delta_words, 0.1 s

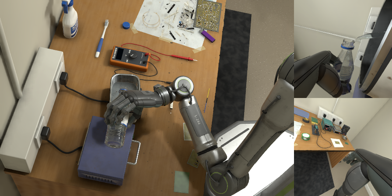R 782 1209 1546, 0 100 0, -57 0 82, 114, tips 18 -13 147, 25 124 148, 5 125 149, -15 125 145, -33 123 122. L 32 1250 616, -55 48 -68, 74 66 -14, 46, tips 20 -23 148, 25 -84 149, 5 -89 149, -15 -86 144, -33 -83 130. Camera 1391, 9 86 50, 99 -11 0

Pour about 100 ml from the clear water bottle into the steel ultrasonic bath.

R right 0 tipaway 0 L down 2 near 1 tipaway 2 close 15t499476495i499511498m500507499r500502500l500500500
